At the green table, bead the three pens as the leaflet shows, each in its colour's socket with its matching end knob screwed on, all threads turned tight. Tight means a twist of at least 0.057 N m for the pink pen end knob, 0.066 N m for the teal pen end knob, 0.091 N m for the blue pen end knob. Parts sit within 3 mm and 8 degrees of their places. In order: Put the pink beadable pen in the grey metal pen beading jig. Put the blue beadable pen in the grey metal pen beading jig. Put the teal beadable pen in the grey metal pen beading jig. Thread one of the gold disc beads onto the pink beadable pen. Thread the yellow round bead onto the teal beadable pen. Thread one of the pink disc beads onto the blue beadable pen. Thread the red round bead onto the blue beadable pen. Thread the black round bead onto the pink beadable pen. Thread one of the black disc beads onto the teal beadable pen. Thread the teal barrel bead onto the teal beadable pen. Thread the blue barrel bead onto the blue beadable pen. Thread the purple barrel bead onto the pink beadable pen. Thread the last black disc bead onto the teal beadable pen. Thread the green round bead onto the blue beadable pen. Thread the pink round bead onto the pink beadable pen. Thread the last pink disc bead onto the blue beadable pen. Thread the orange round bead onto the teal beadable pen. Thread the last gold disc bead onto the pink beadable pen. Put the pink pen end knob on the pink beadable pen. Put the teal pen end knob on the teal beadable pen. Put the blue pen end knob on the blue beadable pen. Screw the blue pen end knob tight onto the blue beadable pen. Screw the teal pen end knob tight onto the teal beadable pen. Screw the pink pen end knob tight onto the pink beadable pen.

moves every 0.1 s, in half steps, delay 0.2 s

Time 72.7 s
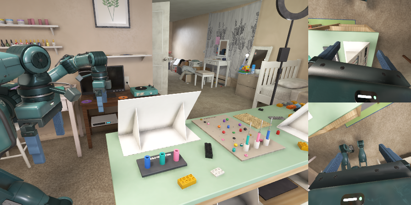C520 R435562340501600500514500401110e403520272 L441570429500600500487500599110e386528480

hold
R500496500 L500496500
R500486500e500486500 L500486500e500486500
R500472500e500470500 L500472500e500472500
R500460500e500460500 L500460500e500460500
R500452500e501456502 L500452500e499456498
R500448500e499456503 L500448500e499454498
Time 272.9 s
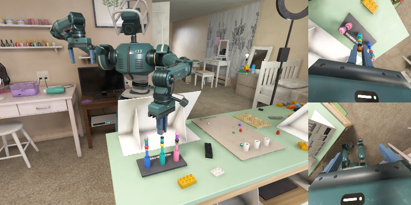C520 R404527480500600499402500522110e352483534 L507584393499600500435499424015e538530462

L501518497
L501518497
L499510498501500502511
L500508500
hold
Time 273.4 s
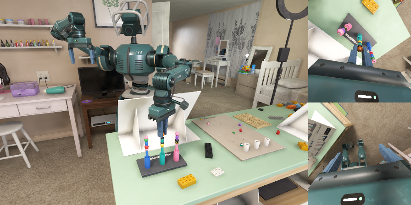C520 R404526480500600499402500522110e352484534 L507587393498600500435499424021e538532462

hold
L500496500
L500482500
L503468501
L509460507
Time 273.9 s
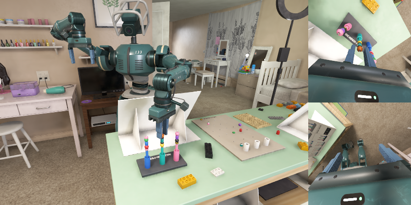C520 R404527480500600499402500522110e352484534 L507586393498600500435499424026e538532462

L520458515500498500500
L542460532500494500500
L562464547500490500500
L578468560500490500500
L585470566500492500500
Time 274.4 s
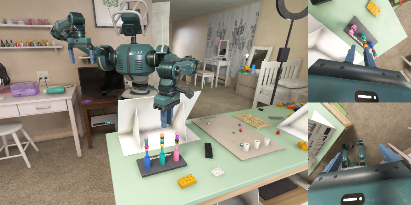C520 R404527480500600499402500522110e352484534 L516576399499600500438499422026e551528466

L588476569502492499500e597490558
L591480570503490501500
L591486570503488501500
L591490570503488501500
L591494570502490499500
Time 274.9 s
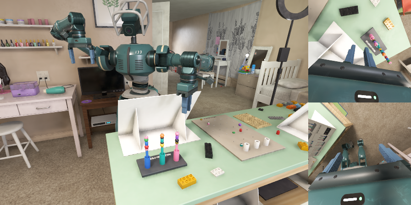C520 R404527480500600499402500522110e352484534 L539569417499600499445498417026e576527483

L591496570502490499500
L591500570500490500500
L591504570500490500500
L589510571503488501500
L584516573503488501500
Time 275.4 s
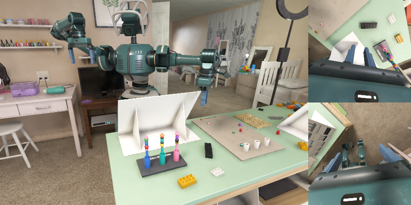C520 R404527480500600499402500522110e352484534 L566569438499600499454498411026e592527506

L575524579500488500500
L567534584500488500500e523494599
L551544587502488499500e515496596
L533554588502488499500e508496595
L516562589500488500500e501494589
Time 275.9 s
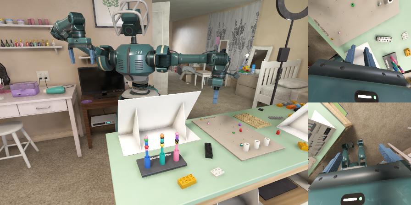C520 R404527480500600499402500522110e352484534 L582577457499600499464499407026e598525532

L504568590500488500500
L492570588500490500500
L484574585500492500500
L482574580500492500500
L482574575502492499500e489494546
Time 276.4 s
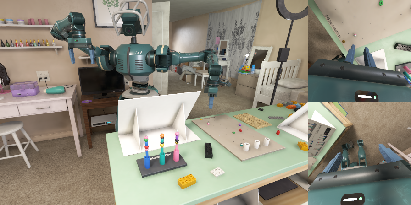C520 R404527480500600499402500522110e352484534 L583595481499600499473499404026e597522554

L485566565503492501500
L487556551501492502500
L492542536500494500500
L495528519500496500500
L497514508
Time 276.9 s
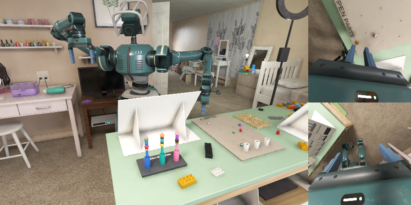C520 R404526480500600499402500522110e352484534 L579612497499600500480499402026e595521561

hold
L500500500
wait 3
L500512500
L500524500
L501532502e504510485
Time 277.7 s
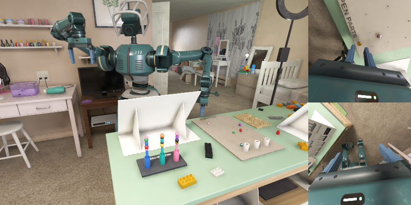C520 R404527480500600499402500522110e352484534 L579614497499600500481499402026e595521560

L501534502e505510487
L500526500e503512488
L501518497e504502489
Le502502495
hold
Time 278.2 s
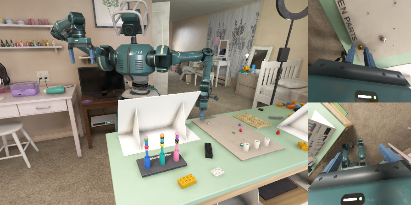C520 R404527480500600499402500522110e352484534 L579621497499600500481500402026e596523557

L499500503
L499500503500500500474
hold
hold
hold
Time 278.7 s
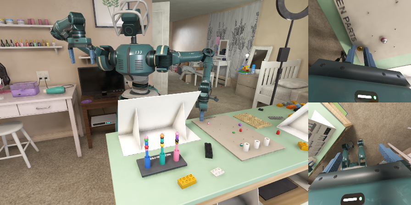C520 R404527480500600499402500522110e352484534 L579622497499600500481499402017e596523557

L500498500
L501486497
L502470495
L504458479500504500500
L507452456500508500500
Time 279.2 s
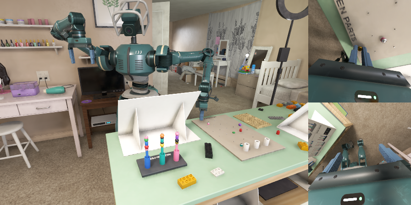C520 R404527480500600499402500522110e352484534 L579619497499600500481499402014e596522558

L513448429500510500500e508510464
L517446412500510500500e511518450
L517446403500510500500e511518434
L516448400499510498500e509516424
L510448398499512498500
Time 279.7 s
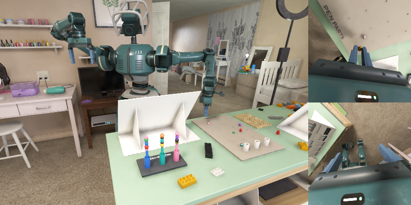C520 R404527480500600499402500522110e352484534 L582606481499600500473499404014e598524548

L501450397500512500500
L489450398500512500500
L479452400500512500500
L467454403499514498500
L457454405497514499500
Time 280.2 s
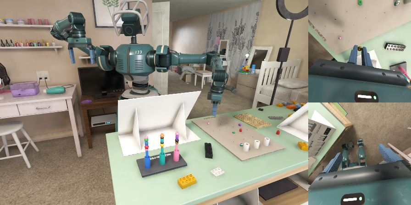C520 R404527480500600499402500522110e352484534 L582592454499600500463499407014e598527524

L446458410498512501500
L438462416500512500500
L428466420499512498500
Re502500499 L423470422497512499500e451492417
L416478427498512501500e446490419
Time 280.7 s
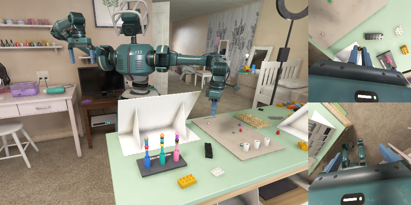C520 R404527480500600499402500522110e352484534 L568581429499600500452499412014e589527500

L412484431500512500500e439492424
L406490438500512500500e433492426
L404496443500512500500
L402502449498512501500
L405508452498510501500
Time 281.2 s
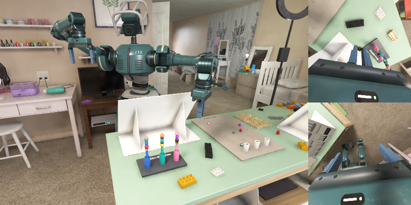C520 R404527480500600499402500522110e352484534 L545576411499600500442499418014e572525479

L419512459498508501500
L436514469500508500500
L459516481499506498500
L478516490497504499500
L491512495498502501500
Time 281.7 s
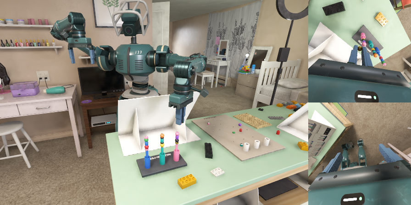C520 R404527480500600499402500522110e352484534 L523579400498600501435499424014e555527468

hold
hold
hold
L504502498
L506504498
L507506495
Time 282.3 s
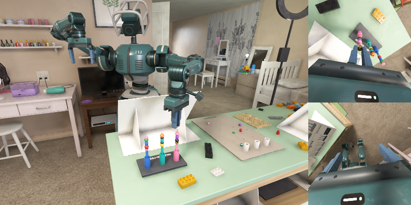C520 R404527480500600499402500522110e352484534 L522581399498600500435499424014e555527468

L507508495
L504510498
L502510499
L500512500
L500512500
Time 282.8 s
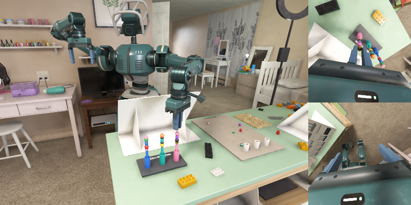C520 R404527480500600499402500522110e352484534 L523583398498600500435499424014e555528468

L499512498
L499510498
L499506498
hold
hold
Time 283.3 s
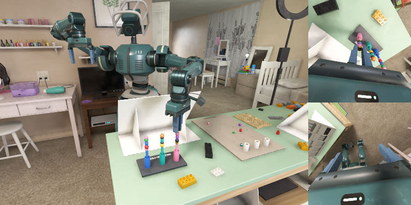C520 R404527480500600499402500522110e352484534 L523586398498600500435499424014e554530467

L500500500500500500510
hold
hold
hold
hold
